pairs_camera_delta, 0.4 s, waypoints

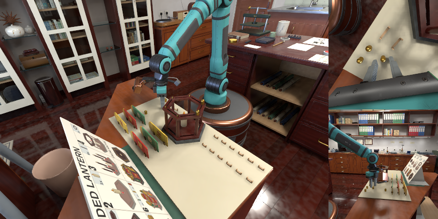R -7 -34 912, 5 81 58, -1 58 -81, 32. Base. Camera 546, -5 -81 -58

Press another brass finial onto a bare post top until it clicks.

position x=+1 y=+12 z=+9
